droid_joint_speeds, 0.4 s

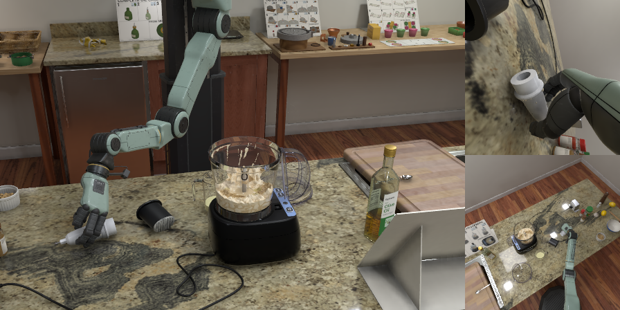R joints 55 38 67 13 -58 -66, 558 -625 31, -3 -56 -83, 100 -5 0, 62, tips 20 16 148, 31 97 150, 8 97 150, -13 48 80. Torso joints 669. Base. Camera 1835 -788 873, -80 40 -44, 44 90 1

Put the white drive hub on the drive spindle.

[0.00, 0.00, -0.05, 0.00, 0.04, -0.01, 0.46, 0.000, 0.000, 0.000, 0.000, 0.000, 0.000, 0.000, 0.000, 0.000, 0.000, 0.000, 0.000, 0.000, 0.000, 0.000, 0.000]
